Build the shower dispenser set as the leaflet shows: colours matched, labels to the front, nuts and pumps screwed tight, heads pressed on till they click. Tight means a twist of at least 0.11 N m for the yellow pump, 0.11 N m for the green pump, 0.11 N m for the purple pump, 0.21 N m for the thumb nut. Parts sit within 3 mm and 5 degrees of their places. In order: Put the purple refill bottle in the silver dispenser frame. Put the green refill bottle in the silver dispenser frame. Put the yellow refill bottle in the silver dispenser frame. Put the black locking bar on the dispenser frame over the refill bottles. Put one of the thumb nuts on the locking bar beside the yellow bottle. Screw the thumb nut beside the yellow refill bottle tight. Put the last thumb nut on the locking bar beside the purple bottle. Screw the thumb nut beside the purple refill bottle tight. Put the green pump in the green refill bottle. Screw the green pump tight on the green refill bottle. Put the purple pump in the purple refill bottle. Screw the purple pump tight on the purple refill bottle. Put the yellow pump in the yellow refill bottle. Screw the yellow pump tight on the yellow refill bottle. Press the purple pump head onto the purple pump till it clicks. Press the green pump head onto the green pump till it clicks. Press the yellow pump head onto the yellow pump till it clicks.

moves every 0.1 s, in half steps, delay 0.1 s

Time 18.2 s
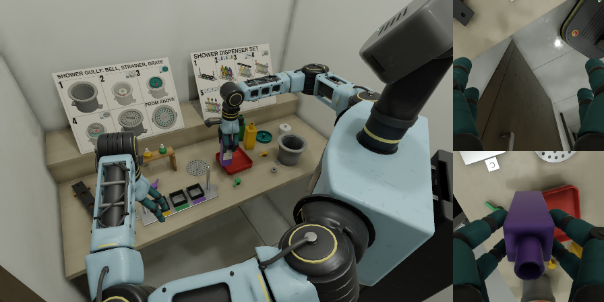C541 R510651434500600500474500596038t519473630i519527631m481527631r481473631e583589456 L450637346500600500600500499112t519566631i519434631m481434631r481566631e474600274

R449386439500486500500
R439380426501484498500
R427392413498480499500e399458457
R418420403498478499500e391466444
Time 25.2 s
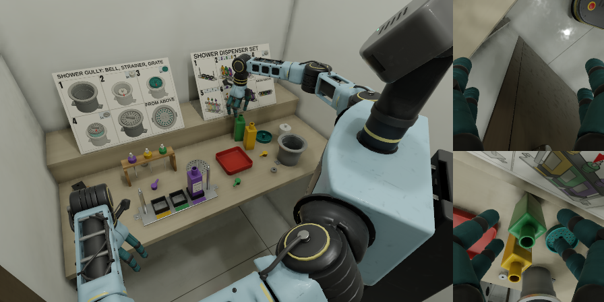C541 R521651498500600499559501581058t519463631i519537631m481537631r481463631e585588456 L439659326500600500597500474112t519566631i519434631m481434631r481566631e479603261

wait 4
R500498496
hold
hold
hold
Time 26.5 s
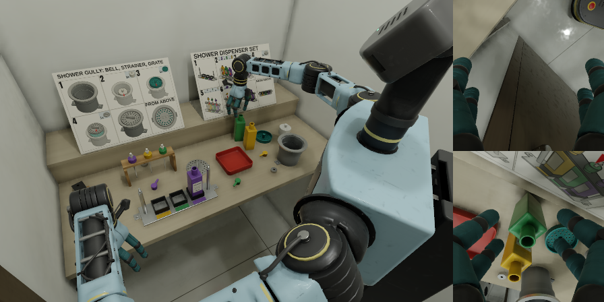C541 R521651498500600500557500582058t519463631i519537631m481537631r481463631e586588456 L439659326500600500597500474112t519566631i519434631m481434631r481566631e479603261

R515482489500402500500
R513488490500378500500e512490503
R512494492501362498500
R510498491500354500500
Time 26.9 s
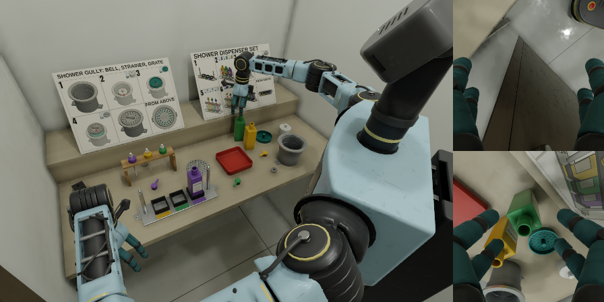C541 R523648496500600500516500599058t519463631i519537631m481537631r481463631e589587457 L439659326500600500597500474112t519566631i519434631m481434631r481566631e479603261

R510502491500350500500
R509504493500350500500
R509508493500350500500
R509512493501350498500e500502500
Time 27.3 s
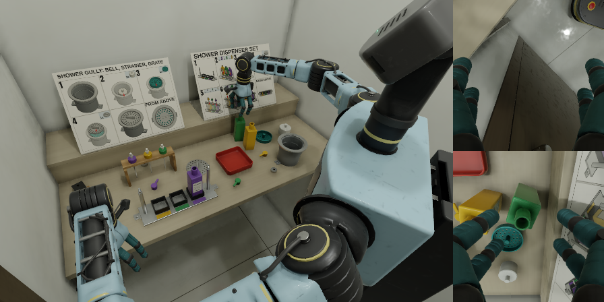C541 R524648495500600500442499581058t519463631i519537631m481537631r481463631e591586457 L439659326500600500597500474112t519566631i519434631m481434631r481566631e479603261

R509512493500358500500e502500501
R507512492500370500500e502496501
R507508492500398500500
R507506494500426500500
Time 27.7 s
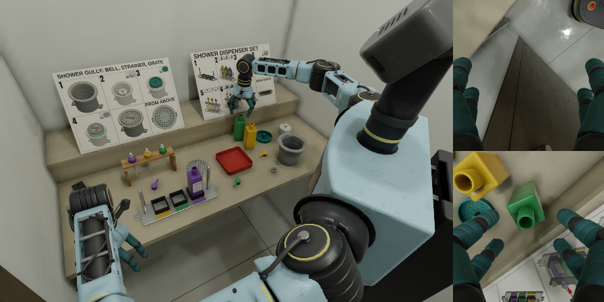C541 R525650494500600500402500518058t519463631i519537631m481537631r481463631e593586457 L439659326500600500597500474112t519566631i519434631m481434631r481566631e479603261

R504504495500456500500
hold
hold
R501498498
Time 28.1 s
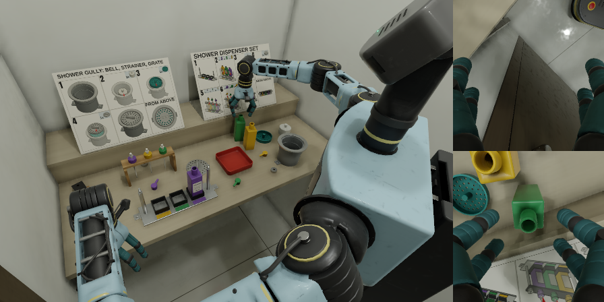C541 R526651494500600500401500486058t519463631i519537631m481537631r481463631e593586458 L439659326500600500597500474112t519566631i519434631m481434631r481566631e479603261

hold
hold
R503504499
R503512499501500498500
R503526499
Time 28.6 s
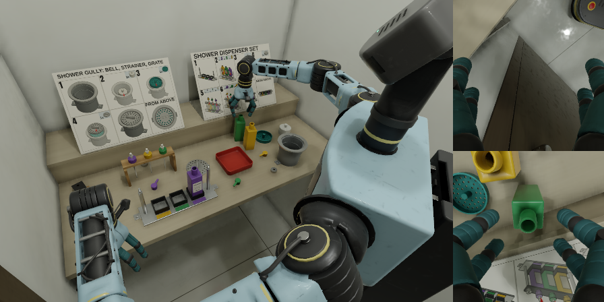C541 R526651494500600500401500485058t519463631i519537631m481537631r481463631e593586458 L439659326500600500597500474112t519566631i519434631m481434631r481566631e479603261

R503538499
R503546499
R503550499
R501554498
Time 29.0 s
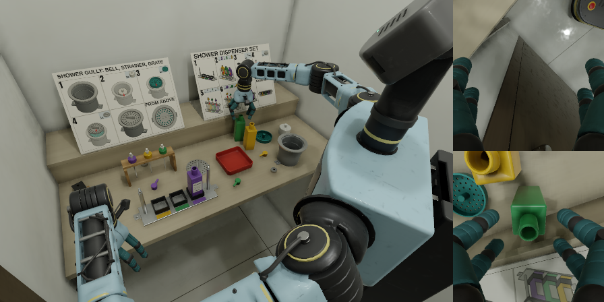C541 R526656494501600500401501484058t519463631i519537631m481537631r481463631e592588457 L439659326500600500597500474112t519566631i519434631m481434631r481566631e479603261

R501554498
R501554496
R503548499
R503540497
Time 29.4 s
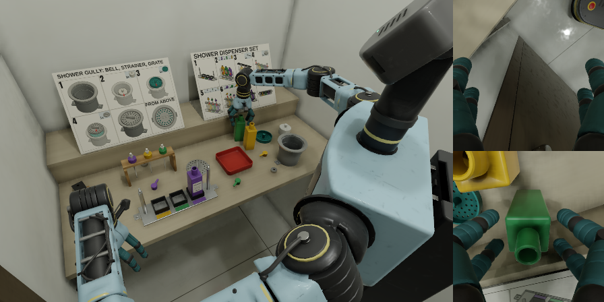C541 R526664494501600500401501484058t519463631i519537631m481537631r481463631e590591457 L439659326500600500597500474112t519566631i519434631m481434631r481566631e479603261

R503528499
hold
hold
hold
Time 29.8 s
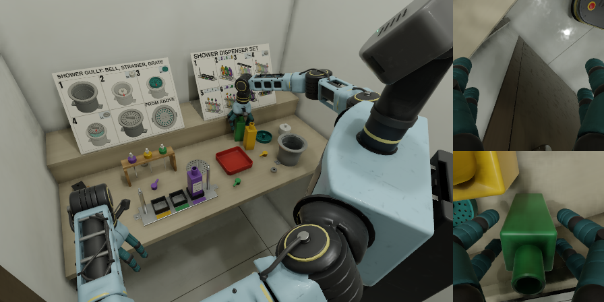C541 R526670494501600500401501485058t519463631i519537631m481537631r481463631e589594456 L439659326500600500597500474112t519566631i519434631m481434631r481566631e479603261

hold
Rt500506500i500494500m500494500r500506500
Rt500502500i500497500m500497500r500503500
Rt500508499i500487498m500487498r500513498
Rt500505500i500495500m500495500r500505500
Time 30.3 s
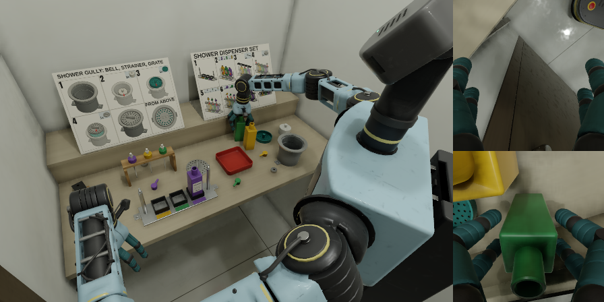C541 R526671494501600500401501484052t519466631i519534631m481534631r481466631e589594456 L439659326500600500597500474112t519566631i519434631m481434631r481566631e479603261

Ri500495500m500495500r500505500
Rt500504501i500501501m500501501r500499501
Rt500504500i500494499m500493499r500507499
Rt500511497i500482495m500482495r500518495
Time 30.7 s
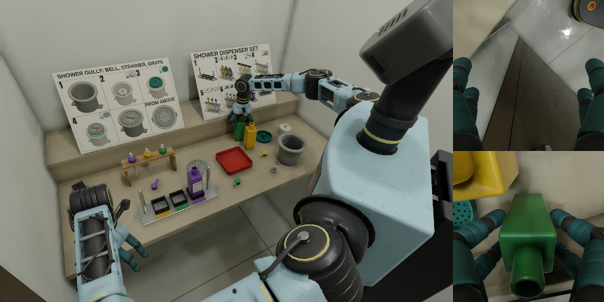C541 R526670494501600500401501484042t519470631i519529631m481529631r481471631e589594456 L439659326500600500597500474112t519566631i519434631m481434631r481566631e479603261

Rt500517495i500471490m500471490r500528491
Rt500518494i500470489m500470489r500529490
hold
R501488496499500502500
R501476496
R501452498
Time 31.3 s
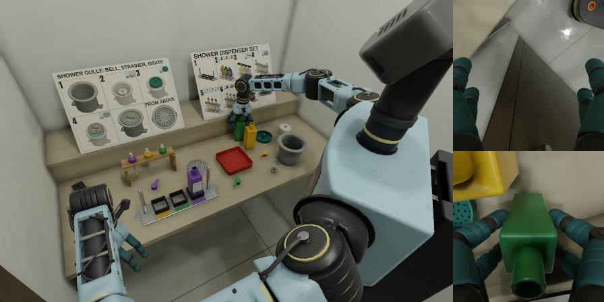C541 R526670494500600500401500484038t519473630i519527631m481527631r481473631e589594456 L439659326500600500597500474112t519566631i519434631m481434631r481566631e479603261

R503430499
R503414499
R503410499
R501424498
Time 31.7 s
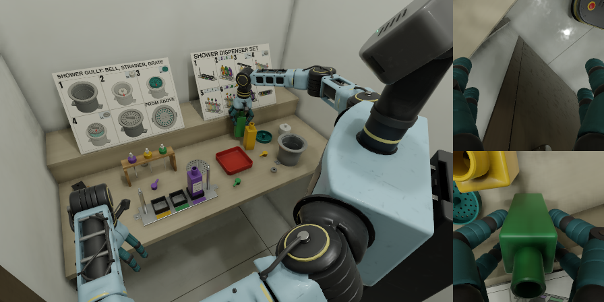C541 R526662494500600500401500484038t519473630i519527631m481527631r481473631e592591457 L439659326500600500597500474112t519566631i519434631m481434631r481566631e479603261

R501442498
hold
R503482499
hold
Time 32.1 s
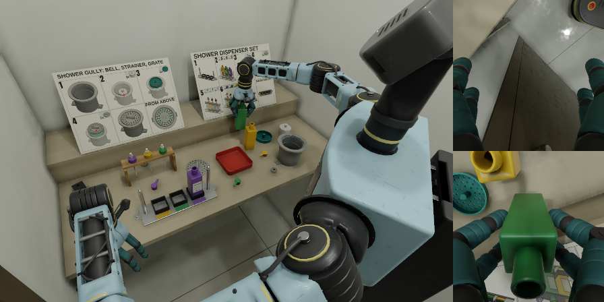C541 R526652494500600500401500484038t519473630i519527631m481527631r481473631e593588457 L439659326500600500597500474112t519566631i519434631m481434631r481566631e479603261

hold
hold
R494494483500504500500
R482488463500512500500e494492500
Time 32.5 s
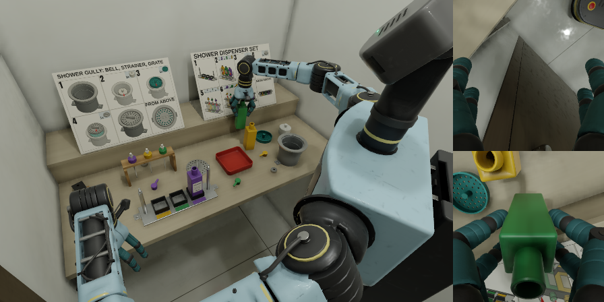C541 R526651494500600500401500485038t519473630i519527631m481527631r481473631e593587457 L439659326500600500597500474112t519566631i519434631m481434631r481566631e479603261

R463480431500522500500e487488499
R445470401500534500500
R430462373500542500500
R421458357500548500500
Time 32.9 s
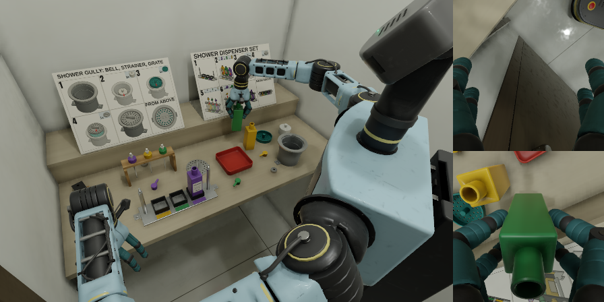C541 R520648484500600500400500497038t519473630i519527631m481527631r481473631e592586457 L439659326500600500597500474112t519566631i519434631m481434631r481566631e479603261

R416456348500550500500
R415456346498552499500
R416456344498552499500e416492478
R414454343497554501500e404486470
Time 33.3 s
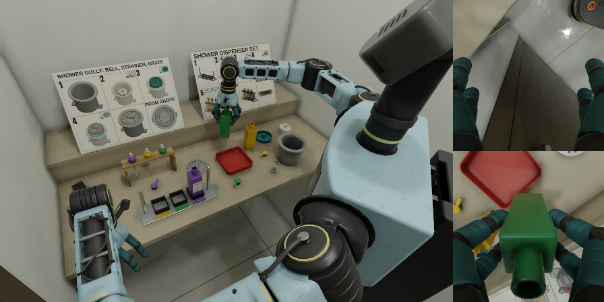C541 R506642462500600500403500523038t519473630i519527631m481527631r481473631e584585456 L439659326500600500597500474112t519566631i519434631m481434631r481566631e479603261

R416454344499554502500
R416456344500554500500
R416456344500552500500
R416456344499552502500
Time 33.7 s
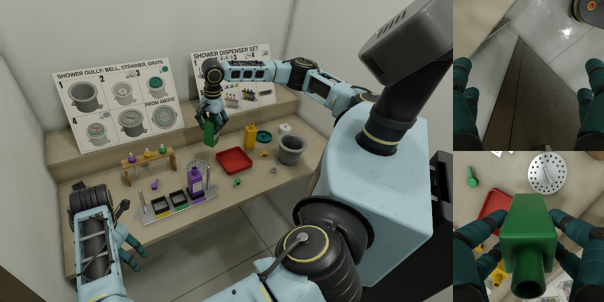C541 R492635438501600500413500550038t519473630i519527631m481527631r481473631e570583452 L438659326500600500597500474112t519566631i519434631m481434631r481566631e479603261

R416462344499552502500e390482420
R418474345499552502500e393484406
R422500355499550502500e404494401
R430532369499544502500e415512400
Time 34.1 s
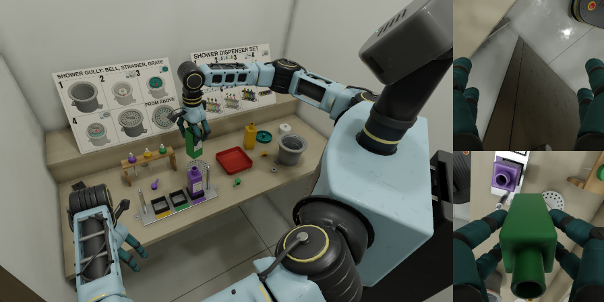C541 R478630415501600500430500572038t519473630i519527631m481527631r481473631e552581440 L438659326500600500597500474112t519566631i519434631m481434631r481566631e479603261

R444578396499536502500e434536411
R458614421499528502500e456552427
R473638444499520502500e469562438
R481640462499514504500
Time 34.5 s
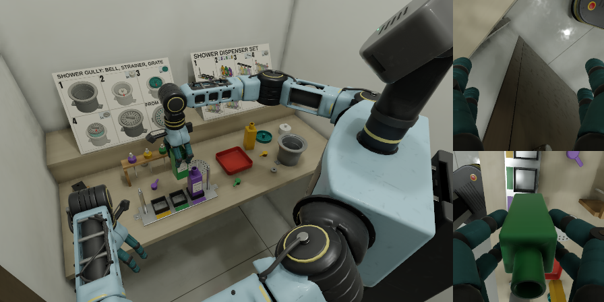C541 R468641398502600500446501584038t519473630i519527631m481527631r481473631e541584426 L438659326500600500597500474112t519566631i519434631m481434631r481566631e479603261

R488618476500510504500
R494586487
R500552494
hold
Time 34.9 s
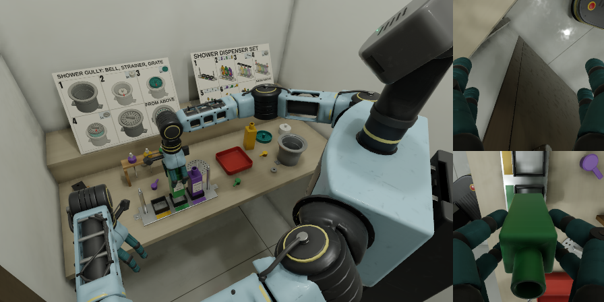C541 R466659394501600500451500587038t519473630i519527631m481527631r481473631e538593419 L438659326500600500597500474112t519566631i519434631m481434631r481566631e479603261

hold
hold
hold
hold
hold
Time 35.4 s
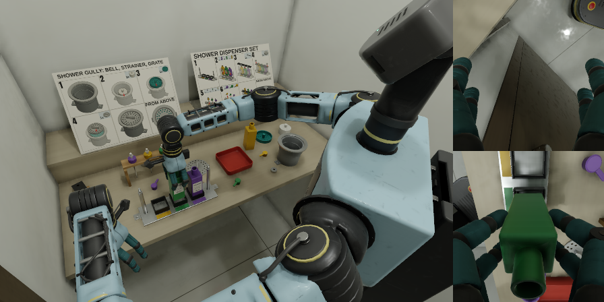C541 R466661394500600500450500587038t519473630i519527631m481527631r481473631e538594419 L438659326500600500597500474112t519566631i519434631m481434631r481566631e479603261

hold
R506498502
R505498504
hold
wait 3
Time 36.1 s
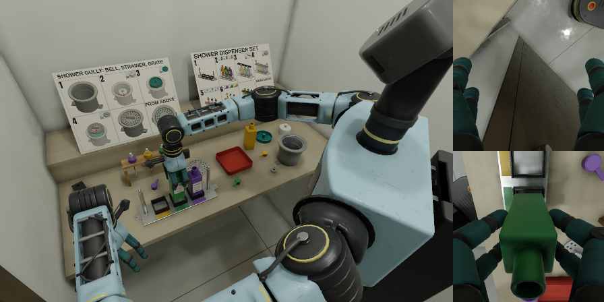C541 R466661394500600500450500587038t519473630i519527631m481527631r481473631e538594419 L438659326500600500597500474112t519566631i519434631m481434631r481566631e479603261

R506500502
R506502502
R506506502
R506510502
R504512501
R504514500
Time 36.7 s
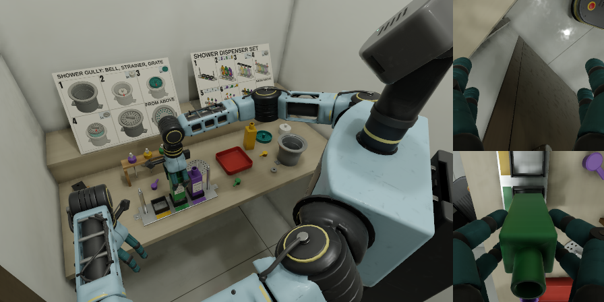C541 R466662394500600500450500587038t519473630i519527631m481527631r481473631e538595419 L438659326500600500597500474112t519566631i519434631m481434631r481566631e479603261

R504514500
R504514500
R504514501
R504514501
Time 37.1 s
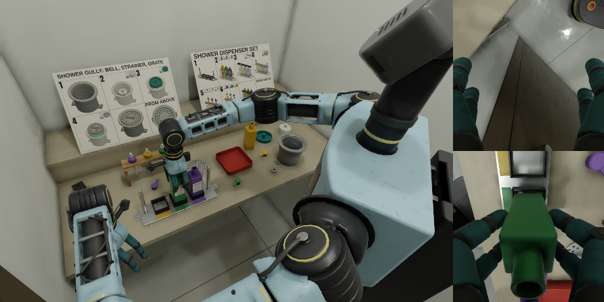C541 R466665394500600500450500587038t519473630i519527631m481527631r481473631e538596419 L438659326500600500597500474112t519566631i519434631m481434631r481566631e479603261

R504514501
R504514500
R504516500
R504516500
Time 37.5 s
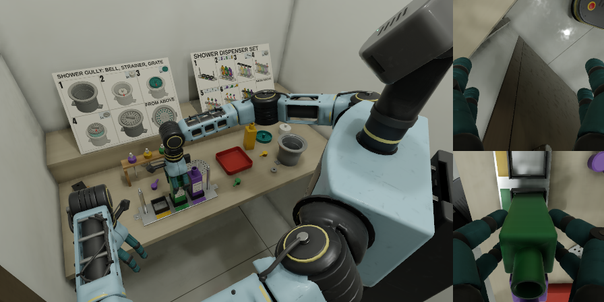C541 R466667394500600500450500587038t519473630i519527631m481527631r481473631e538597418 L438659326500600500597500474112t519566631i519434631m481434631r481566631e479603261

R504514501
hold
hold
hold
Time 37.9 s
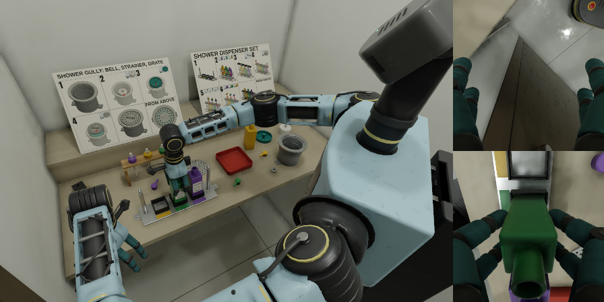C541 R466669394500600500450500587038t519473630i519527631m481527631r481473631e538598417 L438659326500600500597500474112t519566631i519434631m481434631r481566631e479603261

Rt500512497i500479493m500479493r500519494
R504496501498500499500t500503499i500494499m500494499r500506499
R504484501t500499500i500501500m500501500r500499500
R507464505t500497500i500504500m500504500r500497500
R516430515500502500500t500495500i500505500m500505500r500495500
R529402531t500491500i500509500m500509500r500491500e518452557
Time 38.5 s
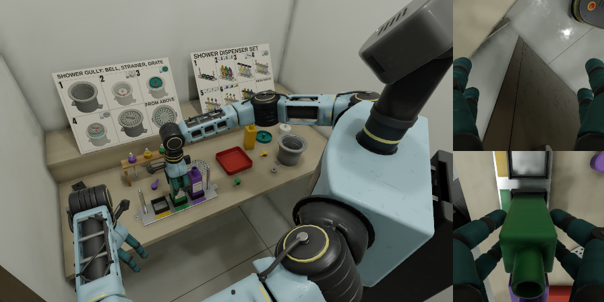C541 R466667395500600499451501587042t519471630i519529631m481529631r481471631e538598418 L438659326500600500597500474112t519566631i519434631m481434631r481566631e479603261

R549396556500504500500i500507500m500507500r500493500
R569404581500506500500t500496500
R590430605501508498500m500502500
R603456621499510497500
